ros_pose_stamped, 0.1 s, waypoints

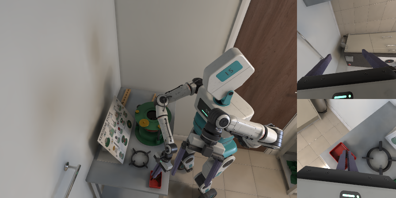R 532 65 67, 42 5 -91, 12 -99 0, 9. L 551 341 618, 48 28 -83, -76 60 -24, 128. Base. Camera 878 569 1398, -33 -62 -71, -90 44 4
right_pose: {position: {x: 0.5323, y: 0.0649, z: 0.0665}, orientation: {x: -0.975, y: -0.057, z: -0.214, w: 0.013}}
right_gripper: {position: 0.0087}
left_pose: {position: {x: 0.5513, y: 0.3411, z: 0.6183}, orientation: {x: -0.446, y: 0.846, z: 0.013, w: 0.293}}
left_gripper: {position: 0.1280}
base: {forward: 0.0000, left: 0.0000, turn_left: 0.000}

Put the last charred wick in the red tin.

right_pose: {position: {x: 0.5322, y: 0.0634, z: 0.0603}, orientation: {x: -0.975, y: -0.057, z: -0.213, w: 0.012}}
right_gripper: {position: 0.0197}
left_pose: {position: {x: 0.5507, y: 0.3425, z: 0.6185}, orientation: {x: -0.442, y: 0.848, z: 0.011, w: 0.292}}
base: {forward: -0.0002, left: 0.0000, turn_left: 0.000}
